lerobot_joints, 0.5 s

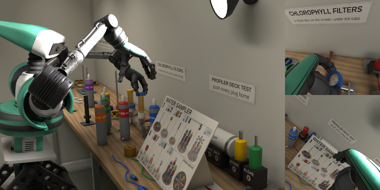R joints 33 110 19 124 110 -85 38, 354 -296 387, 0 0 -100, 100 0 0, 96, tips 15 -12 123, 21 106 124, 4 106 125, -13 107 122, -28 104 102. L joints 123 51 -107 106 80 -67 97, 562 140 220, 5 -44 -90, -86 -48 19, 42, tips 15 -17 124, 24 -73 125, 6 -75 125, -10 -42 56, -22 -42 51. Torso joints 252. Base. Camera -132 -1467 623, 39 89 -23, 91 -41 -4
{"right_j1.pos": 33.1, "right_j2.pos": 109.7, "right_j3.pos": 19.0, "right_j4.pos": 123.9, "right_j5.pos": 110.4, "right_j6.pos": -85.5, "right_j7.pos": 38.2, "right_grip.pos": 100, "right_thumb_x.pos": 14.9, "right_thumb_y.pos": -12.0, "right_thumb_z.pos": 123.1, "right_index_x.pos": 21.1, "right_index_y.pos": 105.6, "right_index_z.pos": 124.2, "right_middle_x.pos": 3.9, "right_middle_y.pos": 106.3, "right_middle_z.pos": 125.3, "right_ring_x.pos": -12.5, "right_ring_y.pos": 106.7, "right_ring_z.pos": 121.6, "right_little_x.pos": -28.2, "right_little_y.pos": 104.4, "right_little_z.pos": 102.2, "left_j1.pos": 122.6, "left_j2.pos": 50.8, "left_j3.pos": -106.5, "left_j4.pos": 105.9, "left_j5.pos": 80.4, "left_j6.pos": -66.8, "left_j7.pos": 97.4, "left_grip.pos": 44, "left_thumb_x.pos": 15.2, "left_thumb_y.pos": -16.8, "left_thumb_z.pos": 124.3, "left_index_x.pos": 24.4, "left_index_y.pos": -72.5, "left_index_z.pos": 125.3, "left_middle_x.pos": 6.2, "left_middle_y.pos": -74.8, "left_middle_z.pos": 125.5, "left_ring_x.pos": -10.0, "left_ring_y.pos": -42.4, "left_ring_z.pos": 56.0, "left_little_x.pos": -21.8, "left_little_y.pos": -41.7, "left_little_z.pos": 50.6, "t1.pos": 251.7, "forward.pos": 0.0, "left.pos": 0.0, "turn_left.pos": 0.0}

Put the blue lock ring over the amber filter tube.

{"right_j1.pos": 33.2, "right_j2.pos": 109.5, "right_j3.pos": 18.9, "right_j4.pos": 124.0, "right_j5.pos": 110.3, "right_j6.pos": -85.5, "right_j7.pos": 38.2, "right_grip.pos": 100, "right_thumb_x.pos": 14.9, "right_thumb_y.pos": -12.0, "right_thumb_z.pos": 123.1, "right_index_x.pos": 21.1, "right_index_y.pos": 105.6, "right_index_z.pos": 124.2, "right_middle_x.pos": 3.9, "right_middle_y.pos": 106.3, "right_middle_z.pos": 125.3, "right_ring_x.pos": -12.6, "right_ring_y.pos": 106.7, "right_ring_z.pos": 121.6, "right_little_x.pos": -28.2, "right_little_y.pos": 104.3, "right_little_z.pos": 102.2, "left_j1.pos": 123.1, "left_j2.pos": 48.3, "left_j3.pos": -109.2, "left_j4.pos": 107.2, "left_j5.pos": 76.3, "left_j6.pos": -67.4, "left_j7.pos": 100.5, "left_grip.pos": 28, "left_thumb_x.pos": 16.6, "left_thumb_y.pos": -38.5, "left_thumb_z.pos": 119.6, "left_index_x.pos": 22.9, "left_index_y.pos": -62.2, "left_index_z.pos": 123.4, "left_middle_x.pos": 6.0, "left_middle_y.pos": -61.8, "left_middle_z.pos": 121.5, "left_ring_x.pos": -10.5, "left_ring_y.pos": -41.9, "left_ring_z.pos": 56.7, "left_little_x.pos": -21.4, "left_little_y.pos": -41.7, "left_little_z.pos": 50.5, "t1.pos": 251.9, "forward.pos": -0.1, "left.pos": -0.1, "turn_left.pos": 0.0}
